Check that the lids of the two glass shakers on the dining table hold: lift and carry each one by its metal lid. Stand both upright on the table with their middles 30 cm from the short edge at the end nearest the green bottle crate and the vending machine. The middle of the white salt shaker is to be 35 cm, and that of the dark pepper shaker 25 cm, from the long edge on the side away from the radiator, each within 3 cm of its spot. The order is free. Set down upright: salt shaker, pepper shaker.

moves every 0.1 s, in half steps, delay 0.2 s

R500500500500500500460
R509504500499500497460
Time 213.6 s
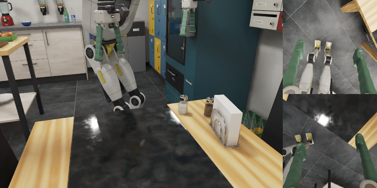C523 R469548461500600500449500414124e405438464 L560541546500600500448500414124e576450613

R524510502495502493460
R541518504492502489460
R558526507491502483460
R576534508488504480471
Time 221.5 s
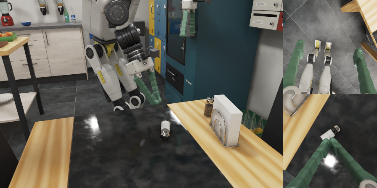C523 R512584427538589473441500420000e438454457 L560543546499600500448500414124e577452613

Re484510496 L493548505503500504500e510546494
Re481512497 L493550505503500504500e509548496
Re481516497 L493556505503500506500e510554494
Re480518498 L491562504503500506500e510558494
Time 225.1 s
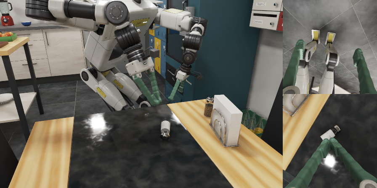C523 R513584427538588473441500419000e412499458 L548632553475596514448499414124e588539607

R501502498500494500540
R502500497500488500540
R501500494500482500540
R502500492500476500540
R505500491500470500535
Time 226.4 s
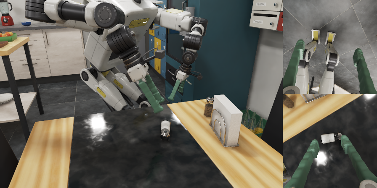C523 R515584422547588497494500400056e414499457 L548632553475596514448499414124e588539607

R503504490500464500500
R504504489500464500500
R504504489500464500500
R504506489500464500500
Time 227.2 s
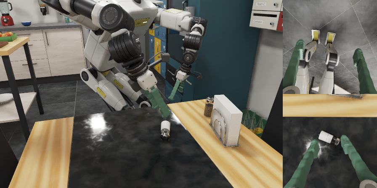C523 R516586417541588523548501412056e436491456 L548632553475596514448499414124e588539607

R502510488498464499500
R501510489500464500500
R501512489500464500500
R504514489500464500500
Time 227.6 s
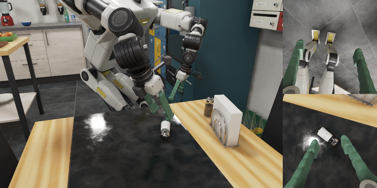C523 R517588415534588533570500428056e451492455 L548632553475596514448499414124e588539607

R502514488500464500500
R502516488500464500500
R502518488500464500500
R502524488500464500500
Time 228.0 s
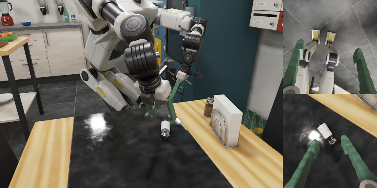C523 R517591412523588541587500450056e466499456 L548633553475596514448499414124e588539607

R502526488498464499500
R501528489498470499500
R500530491501476498500
R498530495501482498500
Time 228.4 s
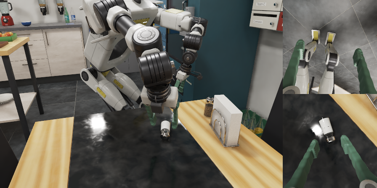C523 R518596410511588545597500476056e477512457 L548633553475596514448499414124e588539607

R499530497500490500500
R501516498500496500500
R500506500
hold
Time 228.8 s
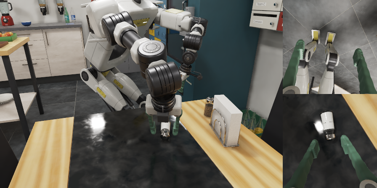C523 R518602409506588547599500487056e480524457 L548633553475596514448499414124e588539607

hold
R502512505500502500500
R505524512
R505530516500502500500
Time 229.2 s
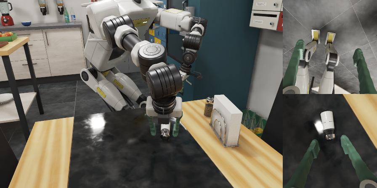C523 R518602409506588547599500487056e479523457 L548632553475596514448499414124e588539607

R506528515
R503522511
R501514507
R501506503
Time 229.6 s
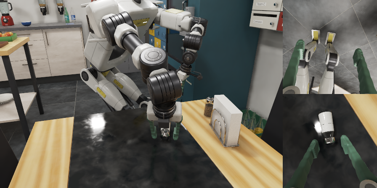C523 R519608412507588547599500486056e479521457 L548633553475596514448499414124e588539607

hold
hold
R500500500500502500460
R500500500500502500460
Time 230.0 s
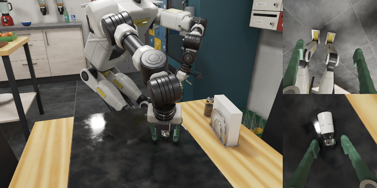C523 R519609413507588547599500486056e479521457 L548633553475596514448499414124e588539607

R500500500500500500460
R500500500500500500460
R500500500500500500467
hold
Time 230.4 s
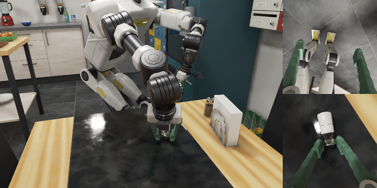C523 R519610413507588547599500485032e479521457 L548633553475596514448499414124e588539607

R500498500
R500488504
R500476509497500501500
R495462509490498501500
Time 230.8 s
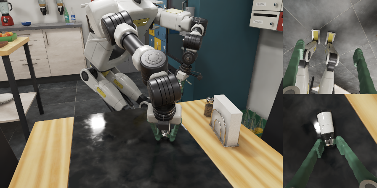C523 R519609413507588547599500485032e478519457 L548633553475596514448499414124e588539607

R489452508485496503500
R483450502477496504500
R480456496472496505500
R476460489468494505500
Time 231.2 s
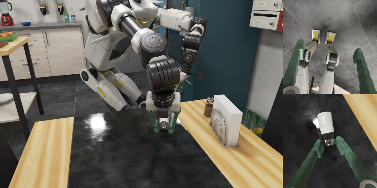C523 R517600414505593536599499487032e475498459 L548633553475596514448499414124e588539607

R476464486465494506500
R476468486465494506500e477424529
R476472485465496506500e471440523
R478476486464496503500e464448519
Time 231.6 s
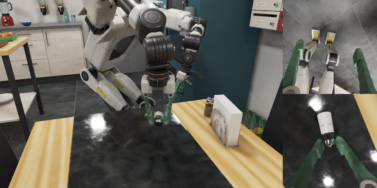C523 R512592411502599511600500491032e471479465 L548632553475596514448499414124e588539607

R478480486464494503500e458460513
R478480486464494503500e457470508
R479482484464494503500e459476507
R479482484464496503500e461482504
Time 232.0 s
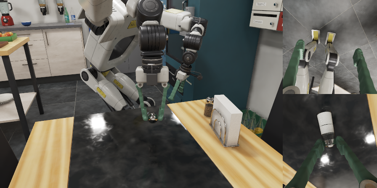C523 R507588408500599484600499495032e461469468 L548633553475596514448499414124e588539607

R480484487464496503500e461490501
R478486486463494500500e461496497
R478486486463494500500e461504492
R479486484463494500500e459514487
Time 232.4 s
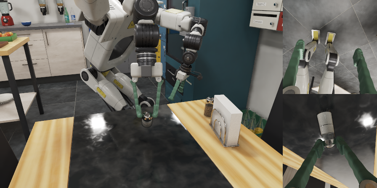C523 R502584405500591458600500499032e452467468 L548633553475596514448499414124e588539607

R478490486463494500500e464524482
R478490486463494500500e476520486
R478490486463494500500e483522486
R476494486464494498500e485530482
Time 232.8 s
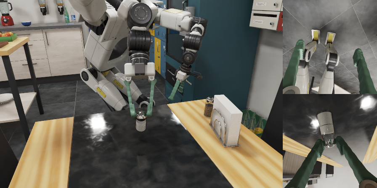C523 R498582402503576435600500504032e445470465 L548633553475596514448499414124e588539607

R476496486463494498500e493526484
R474502485463494498500
R474510485465492497500
R476530489474492497500
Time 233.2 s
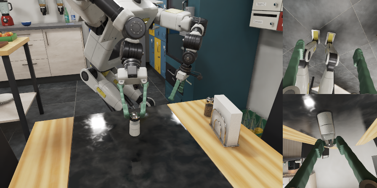C523 R492581399507555417600500508032e444476462 L548633553475596514448499414124e588539607

R479550493482494499500
R487552495
R498544499497498498500
R502528501
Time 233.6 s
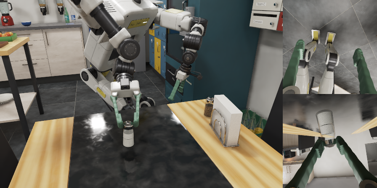C523 R488591397511543410599500513032e447486457 L548633553475596514448499414124e588539607

R499516502500500500500
hold
hold
R500506500
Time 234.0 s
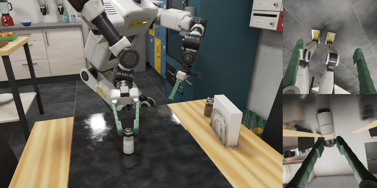C523 R488593397512541410599500513032e448490456 L548632553475596514448499414124e588539607

hold
R500500500500500500500
hold
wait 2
R500500500500500500524
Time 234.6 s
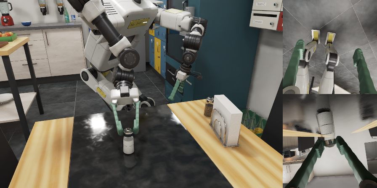C523 R488593397512541410599500513032e448490456 L548633553475596514448499414124e588539607

hold
hold
hold
hold
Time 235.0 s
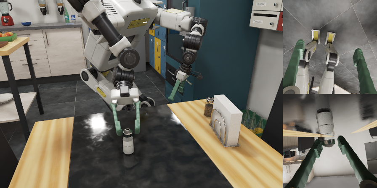C523 R488594397512541410599500513054e448490456 L548633553475596514448499414124e588539607

hold
hold
R499498511502500501500
R499494527504502500500
R501488539511508501500
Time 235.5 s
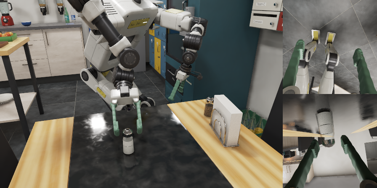C523 R488593398512542410599500513056e448489456 L548633553475596514448499414124e588539607

R505486544515514502500
R511486538520520502500
R518490530522524501500
R524492523525528500500
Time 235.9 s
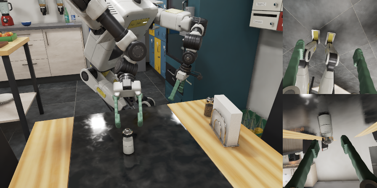C523 R489591407504552414600499504056e451488457 L548633553475596514448499414124e588539607

R526496519525528500500
R529498518526528498500
R531498519525528496500
R533498518526526494500
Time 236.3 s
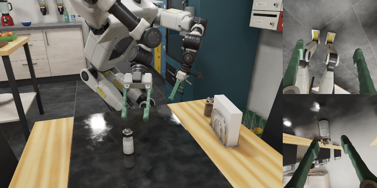C523 R495590411488566426599500484056e459483460 L548633553475596514448499414124e588539607

R533498518524526493500
R535496519523528492500
R535496519523528492500
R538496521522528489500
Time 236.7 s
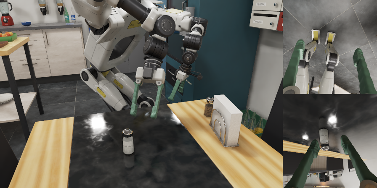C523 R503589416477580445592500462056e464481462 L548633553475596514448499414124e588539607

R538496523522528489500
R539496524520528488500
R541496525519528486500
R543494526518528485500
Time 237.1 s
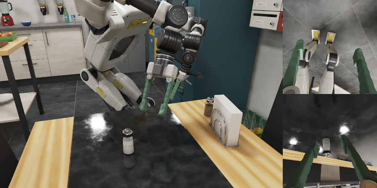C523 R510588420474589462584500445056e470482463 L548632553475596514448499414124e588539607

R543492526518528485500
R542492528518530485500
R544492529516530484500e515498506
R545492530514528483500e509496505
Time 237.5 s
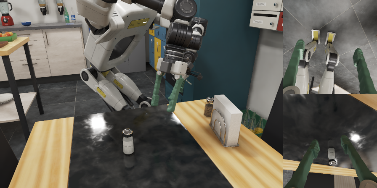C523 R519586426478595479570500428056e474483464 L548633553475596514448499414124e588539607

R547490531513528480500
R547490531513530480500
R547490531512530482500
R549490532511528481500
